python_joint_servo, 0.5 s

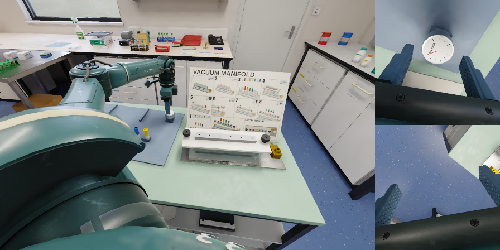R joints 151 25 -119 87 -38 97 -129, 397 -127 442, 0 0 -100, 0 100 0, 110. L joints 81 72 -88 62 -89 83 124, 451 592 89, 0 0 -100, 71 70 0, 66. Torso joints 475. Base. Head 47 40. Camera 87 62 512, 52 56 -64, 74 -68 0
right.servo_j([2.630, 0.445, -2.080, 1.518, -0.662, 1.701, -2.259])
right.gripper.move(0.110)
left.servo_j([1.416, 1.259, -1.537, 1.079, -1.561, 1.451, 2.164])
left.gripper.move(0.066)
torso.move(0.475)
base.move(0.000, 0.000, 0.000)
head.move(0.827, 0.699)

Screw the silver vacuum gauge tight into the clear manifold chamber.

left.servo_j([1.347, 1.237, -1.548, 1.051, -1.543, 1.374, 2.155])
head.move(0.825, 0.699)
